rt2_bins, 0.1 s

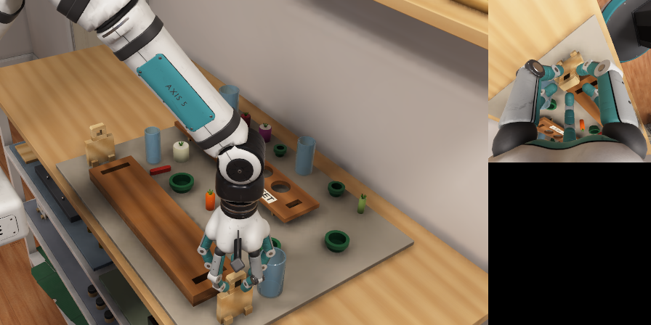R 444 -311 966, 0 0 -100, -1 100 0, 46, tips 0 -29 147, 30 -10 147, 19 26 147, -19 26 147, -30 -10 147. Base. Camera 3 -905 1729, 49 65 -58, 82 -58 4

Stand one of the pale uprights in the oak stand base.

0 128 128 128 128 128 128 198 128 129 128 127 128 128 128 127 128 128 127 128 129 128 128 128 128 128
